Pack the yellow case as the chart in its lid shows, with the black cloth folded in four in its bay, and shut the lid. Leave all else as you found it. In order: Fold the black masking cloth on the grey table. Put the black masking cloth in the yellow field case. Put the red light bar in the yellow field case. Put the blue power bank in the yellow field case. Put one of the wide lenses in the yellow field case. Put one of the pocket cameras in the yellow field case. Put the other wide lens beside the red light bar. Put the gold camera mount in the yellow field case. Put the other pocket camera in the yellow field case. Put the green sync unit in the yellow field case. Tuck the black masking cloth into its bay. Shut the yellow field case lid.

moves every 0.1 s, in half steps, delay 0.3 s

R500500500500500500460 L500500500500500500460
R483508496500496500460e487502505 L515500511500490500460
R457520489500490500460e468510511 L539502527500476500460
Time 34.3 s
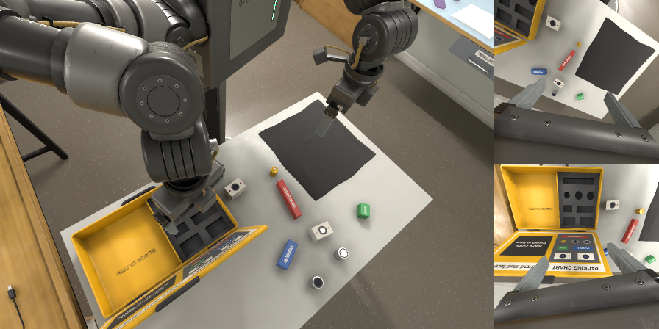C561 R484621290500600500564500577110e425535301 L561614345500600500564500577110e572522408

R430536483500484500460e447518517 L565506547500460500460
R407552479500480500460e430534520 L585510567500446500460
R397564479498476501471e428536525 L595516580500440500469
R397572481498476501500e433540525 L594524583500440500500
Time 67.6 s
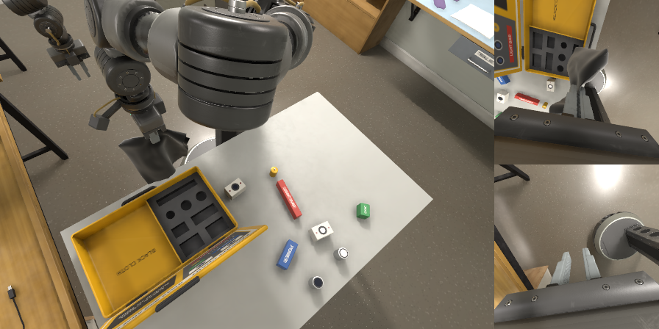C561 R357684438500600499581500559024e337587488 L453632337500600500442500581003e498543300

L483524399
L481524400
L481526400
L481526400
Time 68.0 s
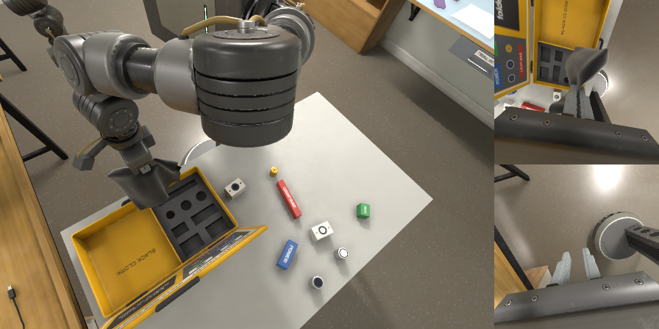C561 R357684438500600499581500559024e337587488 L449638316500600501442500581003e503546297

L481526400
L481526400
L482524402
L481524400
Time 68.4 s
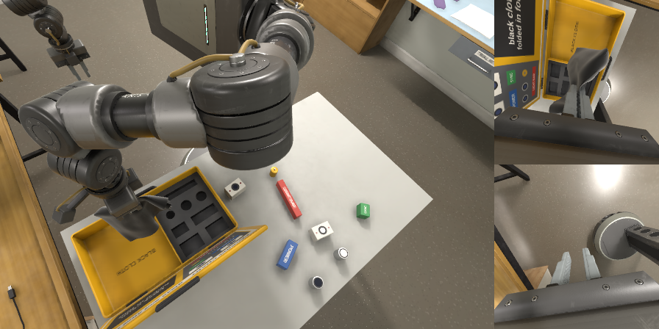C561 R357684438500600499581500559024e337587488 L445643294500600501442500581003e503552294

L481524406
L485520426
L488514449
L494506474
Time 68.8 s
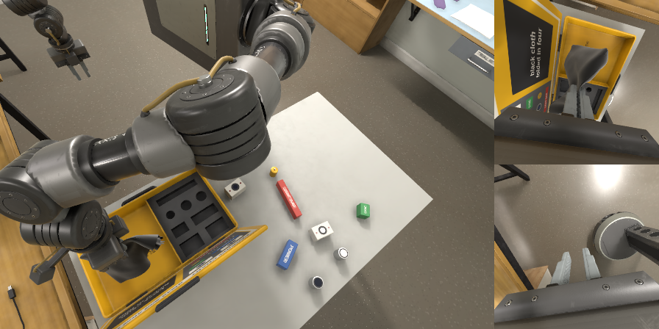C561 R357684438500600499581500559024e337587488 L441649272500600501441500581003e497558294

L497500493
hold
hold
hold
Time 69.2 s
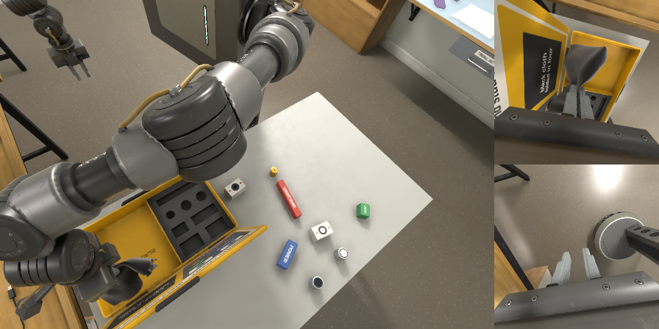C561 R357684438500600499581500559024e337587488 L439651263500600500442500581003e489563296

hold
hold
hold
L502500499
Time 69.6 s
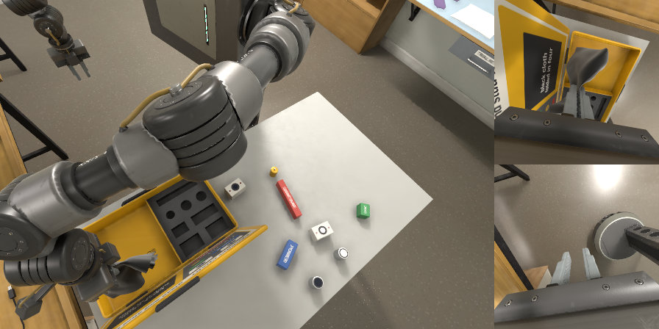C561 R357684438500600499581500559024e337587488 L439651263500600500442500581003e489563296

hold
hold
hold
L502520499
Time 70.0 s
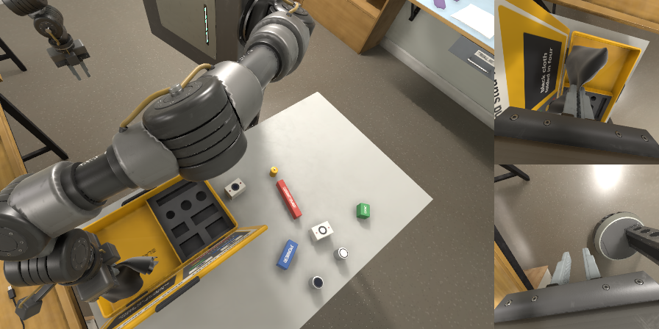C561 R357684438500600499581500559024e337587488 L439651263500600500442500581003e489563296

L502544499
L503568497e500552489
L503582492e494564491
L502590495e491566495
